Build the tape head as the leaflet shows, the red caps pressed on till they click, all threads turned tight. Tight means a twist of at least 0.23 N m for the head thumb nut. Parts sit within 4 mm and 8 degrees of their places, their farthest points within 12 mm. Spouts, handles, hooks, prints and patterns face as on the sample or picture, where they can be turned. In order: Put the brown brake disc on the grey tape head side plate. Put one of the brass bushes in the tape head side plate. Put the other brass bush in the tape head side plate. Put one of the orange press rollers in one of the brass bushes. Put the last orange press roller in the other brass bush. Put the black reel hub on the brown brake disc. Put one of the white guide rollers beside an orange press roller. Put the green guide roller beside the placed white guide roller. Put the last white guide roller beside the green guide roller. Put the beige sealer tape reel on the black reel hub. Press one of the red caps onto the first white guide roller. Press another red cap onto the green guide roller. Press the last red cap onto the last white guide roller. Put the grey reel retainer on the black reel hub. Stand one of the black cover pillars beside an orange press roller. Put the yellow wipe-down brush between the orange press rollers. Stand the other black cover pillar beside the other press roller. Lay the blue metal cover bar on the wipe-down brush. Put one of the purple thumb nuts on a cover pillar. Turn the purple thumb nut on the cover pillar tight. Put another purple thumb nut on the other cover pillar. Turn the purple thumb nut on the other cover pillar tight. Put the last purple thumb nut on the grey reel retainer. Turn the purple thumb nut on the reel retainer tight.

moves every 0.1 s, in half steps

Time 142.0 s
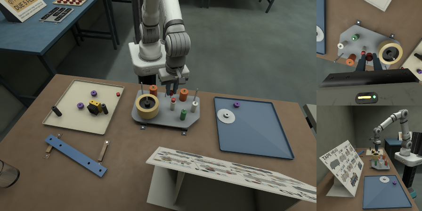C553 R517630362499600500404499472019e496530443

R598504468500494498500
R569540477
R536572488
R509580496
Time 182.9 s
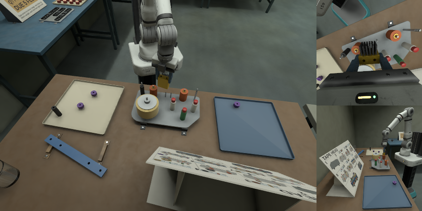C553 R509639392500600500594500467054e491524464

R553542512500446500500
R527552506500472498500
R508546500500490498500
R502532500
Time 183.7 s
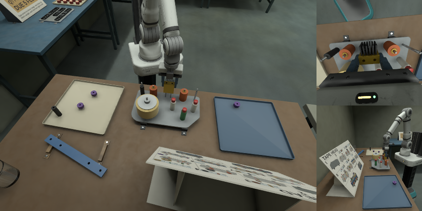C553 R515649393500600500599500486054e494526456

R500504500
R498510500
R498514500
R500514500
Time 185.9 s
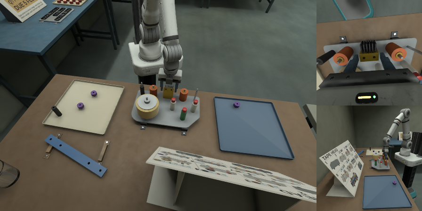C553 R515656393500600500599500486064e496528449

R488422499500504498476
R457428492500516498500
R424448484500526500500
R404472480502534500500
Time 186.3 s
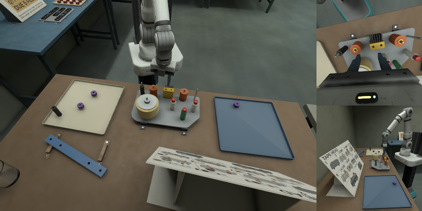C553 R504643391501600500596499473046e491525460

R398488478502536500500
R396500480500536502500
R396506480500536502500
R396508480500538502500
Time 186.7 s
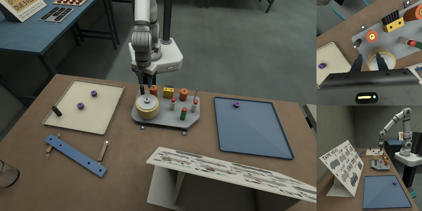C553 R482643387501600500586499448040e486525459

R396508480500538502500
R396508480500536502500
R396508480501536502500
R396510480501536502500
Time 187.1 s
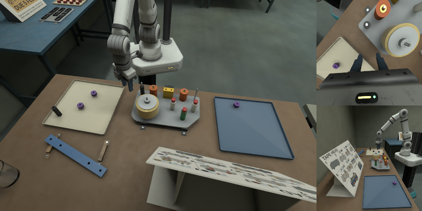C553 R460644383501600500569500427040e480527453

R396510478500536502500
R396510480500536502500
R396508480500538500500
R396508480500538500500
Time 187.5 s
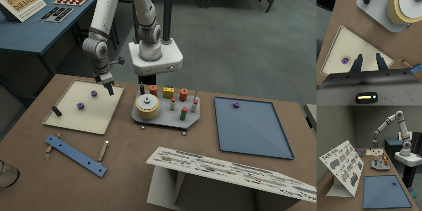C553 R438645378501600500547499412040e471530445

R398508480500536502500
R398508480500536502500
R398508478500536502500
R398508480500536502500
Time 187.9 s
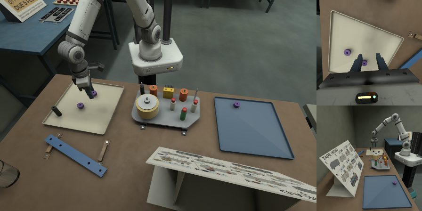C553 R417647374500600500521499402040e460536439

R398508480500536502500
R398506480500536500500
R398506478500536500500
R398508480501536502500
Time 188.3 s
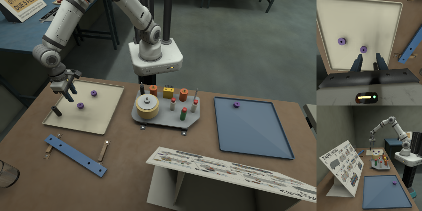C553 R395648370501600500495500400040e448544433

R400510481501536502500
R402514481500534500500
R408520482498532500500
R423528486500528502500
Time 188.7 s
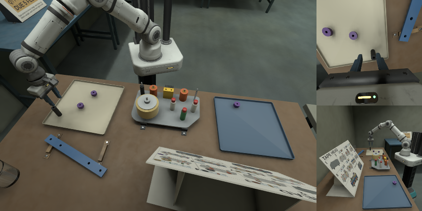C553 R375652366501600500470500405040e435555427

R445532489500520502500
R469528493500512502500
R486522497
R496512499
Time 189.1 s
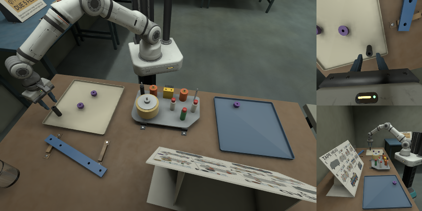C553 R369657365500600500463500407040e429562425

R500504500500500500500
hold
hold
R500512500
R500524500
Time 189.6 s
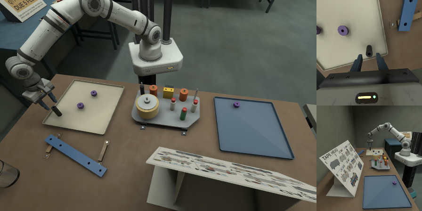C553 R369658365500600500463500407040e429563424

R500536500
R500538500
R502532500
R500522500
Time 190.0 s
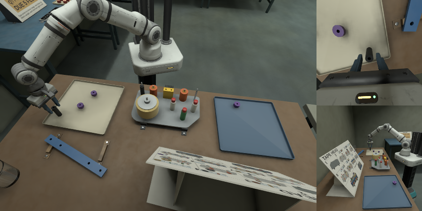C553 R369666365500600500463500407040e427566423

R500510500
hold
hold
R500498500500500500460
hold
